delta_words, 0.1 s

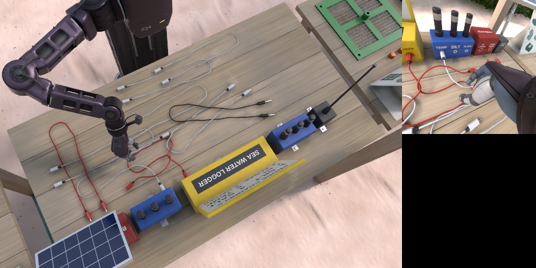R -167 1148 306, 39 92 2, -25 13 -96, 15, tips 12 20 105, 13 59 105, 5 36 62, -8 34 55, -18 33 49. Base. Camera 1231, 5 95 31, 100 -6 0

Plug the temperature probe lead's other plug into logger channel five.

R right 24 away 28 tipnear 3 ccw 22t500500500i500500500m500499500r500500500l500500500 B500500500
